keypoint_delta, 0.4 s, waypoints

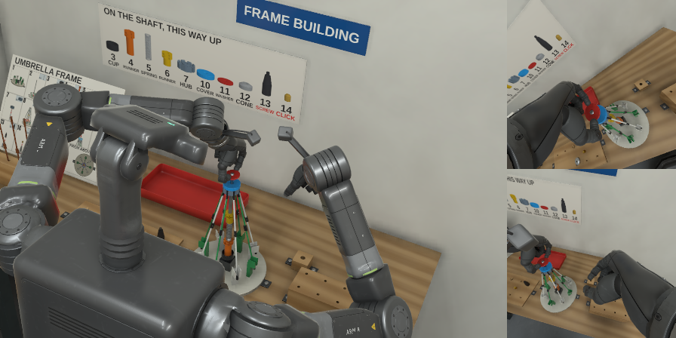R 137 866 1114, -43 87 26, 52 0 86, 5, tips 15 32 124, 16 61 125, 6 43 74, -10 41 66, -22 40 59. L 6 943 1245, -1 100 -9, -43 -9 -90, 18, tips 17 -23 107, 17 -69 108, 6 -45 67, -10 -42 60, -22 -40 54. Base. Camera 1247, 4 59 80, 100 -6 0

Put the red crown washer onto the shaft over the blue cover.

R500500500497500496502500504t500500500i500500500m500500500r500500500l500500500 L503506499495501505491501497t499499499i500503499m500500500r500500500l500500500 B500500500
